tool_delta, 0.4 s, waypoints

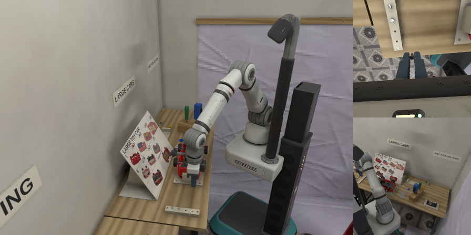R 60 729 815, 0 100 0, 17 0 98, 8. Camera 867, -1 45 89, 100 2 0

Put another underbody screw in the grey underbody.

R500649494500500500497
